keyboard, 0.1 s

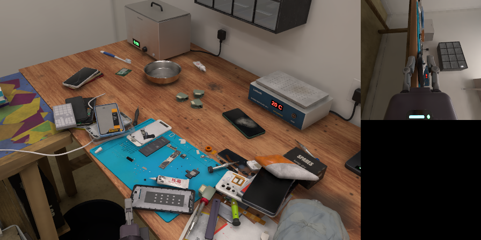R -120 651 523, -16 0 99, 1 -100 0, 25. Camera 661, 0 59 81, 100 -1 0

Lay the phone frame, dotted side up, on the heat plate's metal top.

> x24
